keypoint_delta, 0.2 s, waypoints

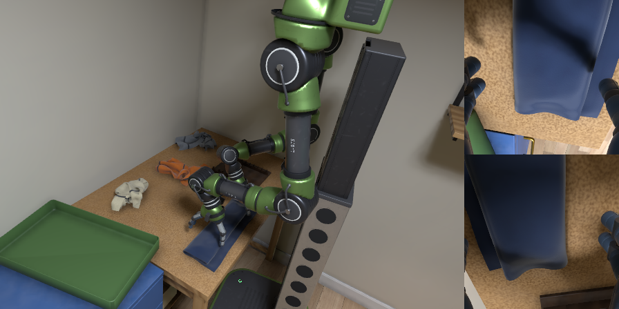R 108 873 1013, -7 100 4, -87 -8 49, 126, tips 0 -84 140, 12 67 147, -12 67 147. L 15 873 834, -11 99 7, 86 13 -49, 120, tips 0 69 145, 12 -68 147, -12 -67 147. Base. Camera 939, 7 52 85, 99 -13 0

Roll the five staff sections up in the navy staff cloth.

R508499496499499499499500499t500512505i500504499m500503499 L508499496504500498495499503t500503500i500498500m500497499 B500500500
